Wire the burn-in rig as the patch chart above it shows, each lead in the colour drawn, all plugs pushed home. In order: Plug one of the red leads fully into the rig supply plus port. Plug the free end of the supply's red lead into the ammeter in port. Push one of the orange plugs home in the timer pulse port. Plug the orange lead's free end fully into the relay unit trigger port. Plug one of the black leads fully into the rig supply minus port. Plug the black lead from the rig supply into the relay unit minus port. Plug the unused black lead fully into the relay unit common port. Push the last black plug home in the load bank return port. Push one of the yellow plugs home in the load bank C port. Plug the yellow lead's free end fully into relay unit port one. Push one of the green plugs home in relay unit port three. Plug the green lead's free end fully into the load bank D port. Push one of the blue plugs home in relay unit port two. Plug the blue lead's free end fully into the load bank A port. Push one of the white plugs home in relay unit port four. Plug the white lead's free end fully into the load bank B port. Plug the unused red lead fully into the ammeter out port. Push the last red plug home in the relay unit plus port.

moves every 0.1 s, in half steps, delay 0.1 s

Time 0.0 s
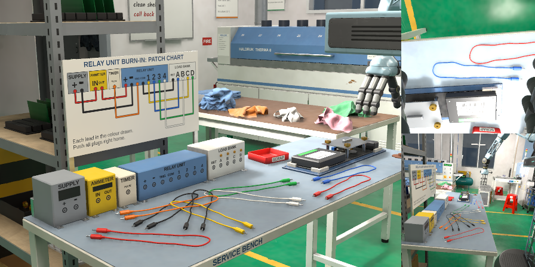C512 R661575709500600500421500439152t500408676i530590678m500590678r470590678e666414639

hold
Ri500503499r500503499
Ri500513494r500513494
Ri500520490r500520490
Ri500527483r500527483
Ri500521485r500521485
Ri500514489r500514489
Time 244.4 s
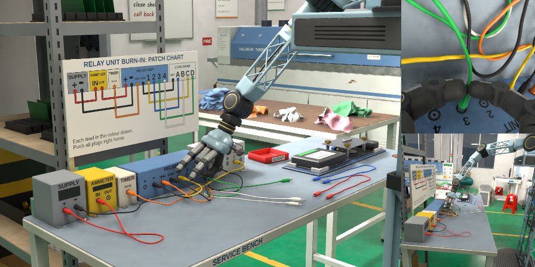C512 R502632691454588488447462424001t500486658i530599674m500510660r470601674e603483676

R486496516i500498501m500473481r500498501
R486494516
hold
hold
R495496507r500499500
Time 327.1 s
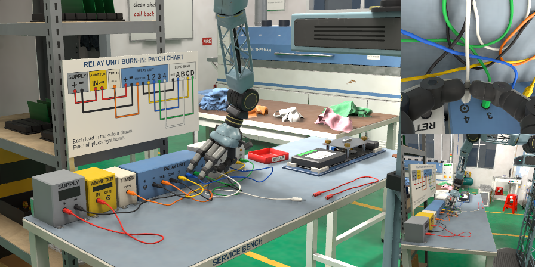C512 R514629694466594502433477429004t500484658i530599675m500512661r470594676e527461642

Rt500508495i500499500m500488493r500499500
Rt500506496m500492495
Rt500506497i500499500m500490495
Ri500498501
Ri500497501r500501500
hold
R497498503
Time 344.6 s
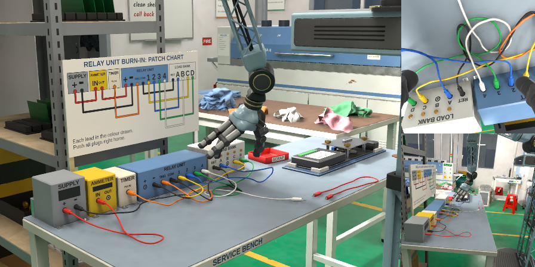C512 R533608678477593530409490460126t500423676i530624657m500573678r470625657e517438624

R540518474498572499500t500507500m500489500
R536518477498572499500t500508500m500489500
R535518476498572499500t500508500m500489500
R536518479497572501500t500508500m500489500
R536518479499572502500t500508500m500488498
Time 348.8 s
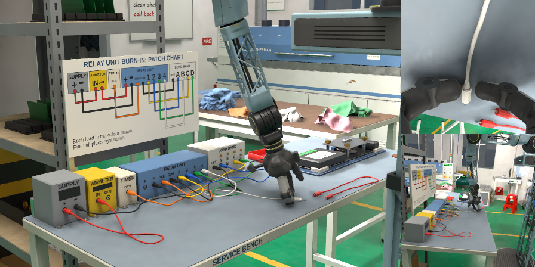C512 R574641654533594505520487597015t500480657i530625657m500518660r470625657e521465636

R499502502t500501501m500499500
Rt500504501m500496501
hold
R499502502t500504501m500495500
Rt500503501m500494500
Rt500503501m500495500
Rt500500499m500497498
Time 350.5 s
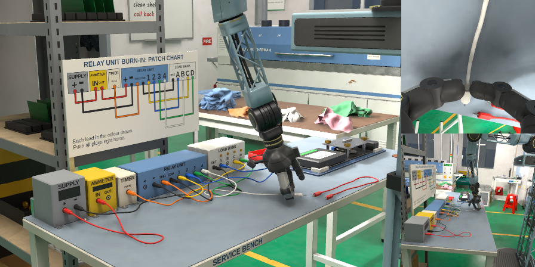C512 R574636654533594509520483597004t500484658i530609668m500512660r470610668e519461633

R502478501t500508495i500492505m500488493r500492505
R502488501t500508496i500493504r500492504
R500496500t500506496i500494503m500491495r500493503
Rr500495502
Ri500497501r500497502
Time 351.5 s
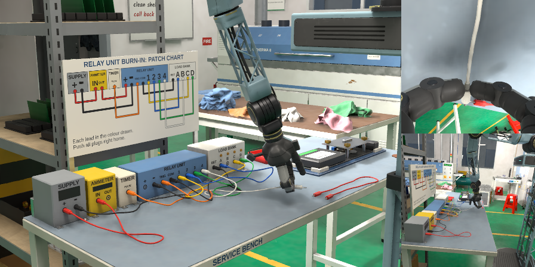C512 R573629654534593515520478595004t500484658i530595676m500512660r470594676e516457628

R496426524500456500500
R484424546500436500500t500507496m500490495
R473444560497428501500t500508496m500488494
R467468566494428499500t500509495m500486493
R466484568494428499500t500510494m500485491
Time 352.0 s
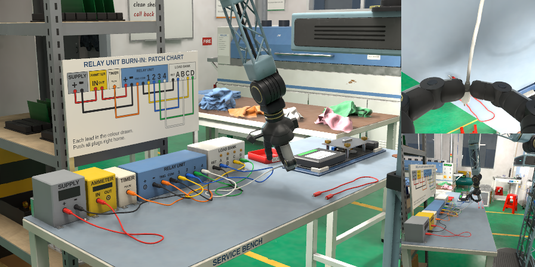C512 R570614664524593527476479595004t500484658i530595676m500512661r470595676e519441628

R467492564494428499500t500511493m500483489
R466496562496428500500t500512492m500481488
R467498560496428498500
R468500558495428498500
R468502558495428498500
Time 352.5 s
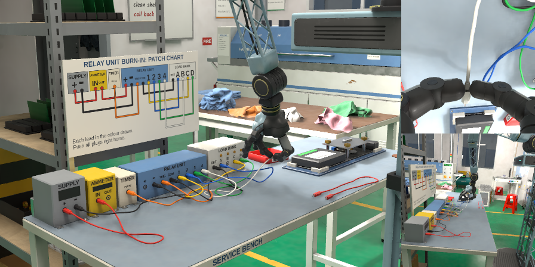C512 R561613680507594532423485562004t500484658i530595676m500512661r470595676e528437636

R470504559495428498500
R471506557497428497500e547502542
R468506558497428497500e548502541
R466508557497428497500e558506547
R467510560497428497500e574508556
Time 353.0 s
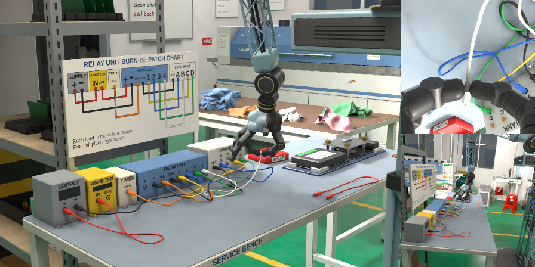C512 R552614694492596528401490504004t500484658i530595676m500512661r470595676e539437646

R467514560499434497500e580508557
R470516554499442497500e582514556
R472516549499448497500e592520558
R477516542501456498500e596520555
R483518534500468500500e592524549
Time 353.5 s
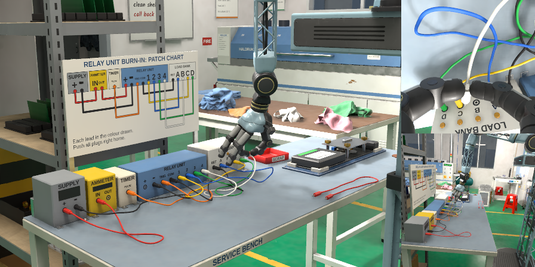C512 R544618707483597520412494452004t500484658i530595676m500512661r470595676e558440659

R484518526501476503500e579526539
R484518526501478503500e510530511
R485520524502476501500e444532484
R482522521500476500500t500511493i500499500m500484490e422534474
R480532520500478500500t500510494m500486492r500499500e447548486
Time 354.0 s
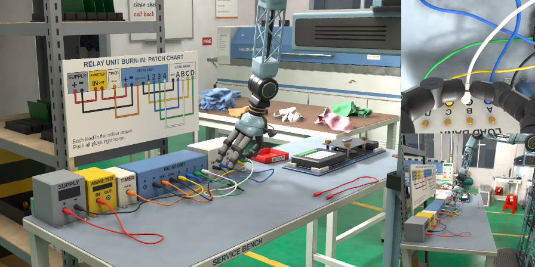C512 R540623714479596516425494434004t500484658i530595676m500512661r470595676e567447665

R491540516500484500500t500511493m500484490e477548497
R497534512t500507495i500499500m500489494r500499501e496540505
R496518505t500507496m500490495
R497506501i500501500m500489493
Ri500501500m500490494r500501500
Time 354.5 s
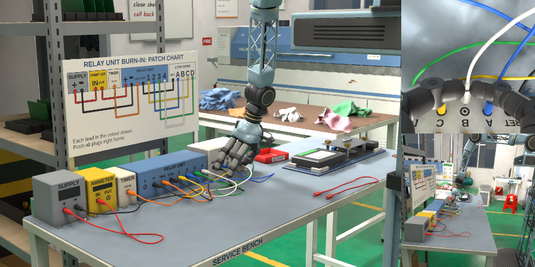C512 R538630717477596514432494427004t500484658i530593677m500512661r470594677e559456664

hold
hold
hold
hold
R495498507
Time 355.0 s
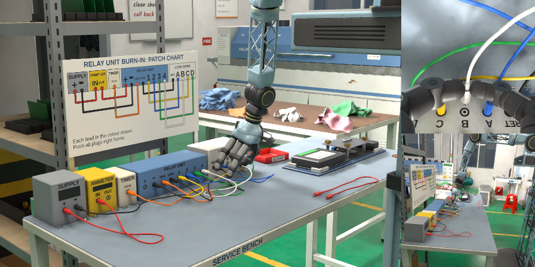C512 R538630717477596514432494427004t500484658i530594676m500512661r470595677e560457664

R489498510
R484498512
R486500511
R488500512
R491504511
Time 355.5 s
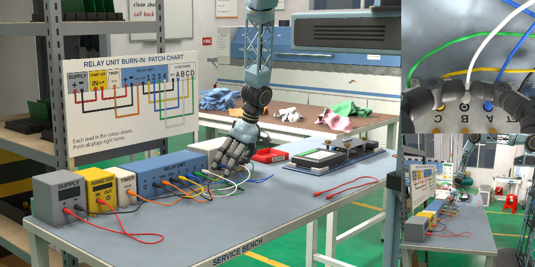C512 R535630719477596514432494427004t500484658i530594676m500512661r470595677e556458662

R492504508
R490502507502502501500t500508496m500488493
R492498509t500509495m500486492
R491498511t500510494m500484490
Rt500511493m500482489
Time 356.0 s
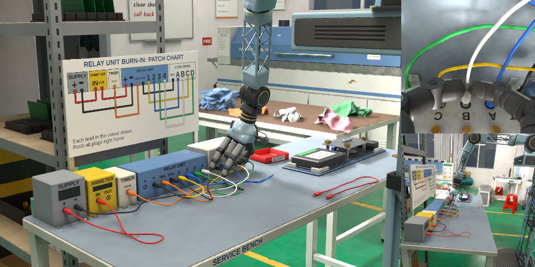C512 R533630721477596514431494428004t500484658i530594676m500512661r470595677e554460661

R494500504t500512493m500481488
Rt500513492m500480487
hold
hold
R497498501496500505500t500511493i500503499m500482489r500503498
R500498500492500509500t500505496i500515492m500492494r500514492
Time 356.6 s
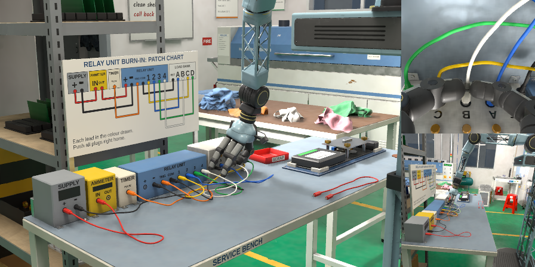C512 R533630721477596514431495428004t500484658i530594676m500512661r470595677e553460661

R500498500488500512500t500498499i500521488m500503498r500522487
R500496500488500512500t500495500i500520488m500507499r500521486
R500496500492500509500t500494500i500516488m500508500r500516489
Ri500511491r500510492
R501496498m500502500
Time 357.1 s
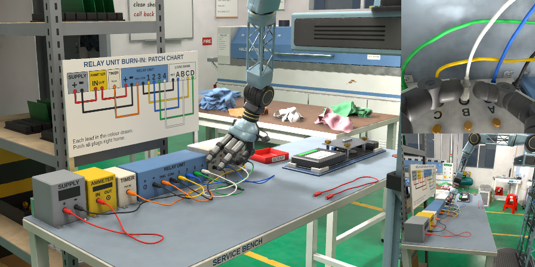C512 R533629721469595507432483429013t500481658i530618663m500517660r470619662e557462663

R501488498
R501476498
R507464494t500501500
R519452482t500501500
R531444470503500499500e537424505
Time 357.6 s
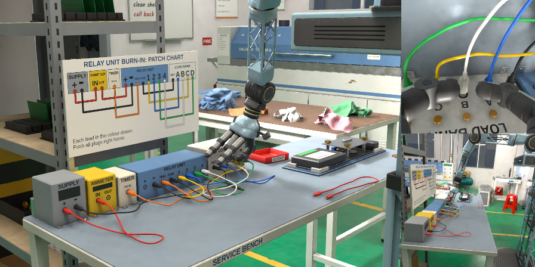C512 R533625721469595506432482429017t500478658i530625657m500519660r470625657e558457663

R535452465506498501500e556426512
R533462469510496502500e571440518
R529472469512496503500e560454513
R526470470512496503500e534456502
R526472470510496502500e504462491
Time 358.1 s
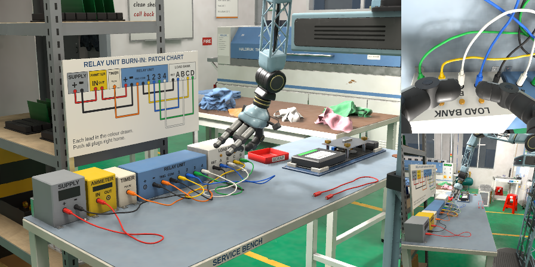C512 R541614713467594513434487426017t500479658i530625657m500519660r470625657e571441666

R525474474508496501500e490468487
R519484482506498501500e490480489
R510492491e494488493
hold
hold
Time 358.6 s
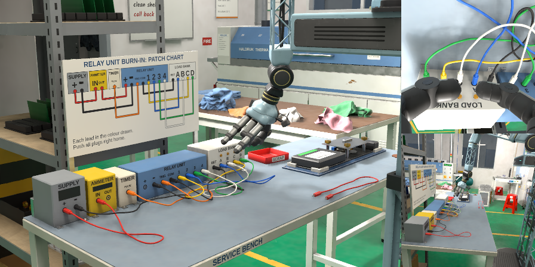C512 R546609708466592518435491424017t500479658i530625657m500519660r470625657e570434663

hold
Rt500497503m500502503
Rt500483515m500517514
Rt500458522m500543521
Rt500441516m500558515
Rt500448505m500551503
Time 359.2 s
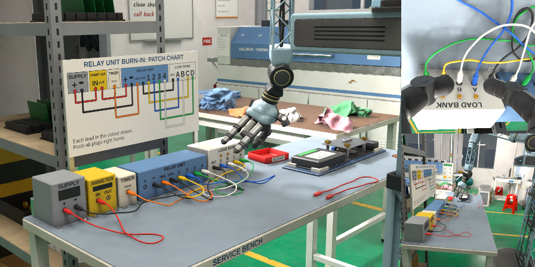C512 R546609708466592518435491424051t500463672i530625657m500538675r470625657e571434664

Rt500465497m500531497
Rt500482495
hold
hold
R493488506t500502500m500496500
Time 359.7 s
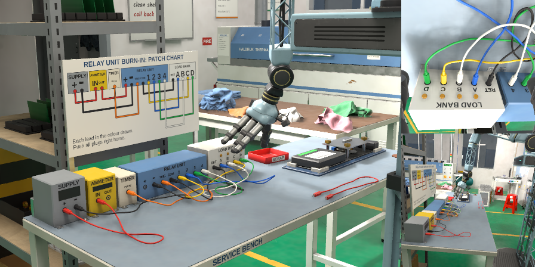C512 R546609708466592518435491424152t500409677i530625657m500591678r470625657e571434664

R484480517t500506500m500493500
R459502543t500509500m500491500
R442536562t500510499m500490499
R443554560t500509499m500490499
R459550543t500508499m500490499
